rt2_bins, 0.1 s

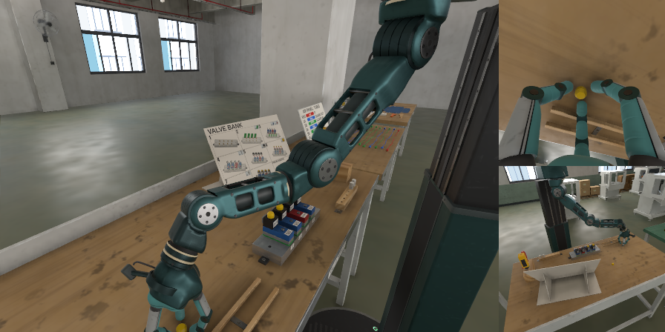R 432 444 15, 0 0 -100, -36 -93 0, 34, tips 0 -25 152, 22 13 152, -22 13 152. Base. Camera 194 716 493, 31 -87 -38, -94 -34 1

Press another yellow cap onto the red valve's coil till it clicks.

0 128 128 128 128 128 128 206 128 132 128 126 127 128 131 126 128 128 128 128
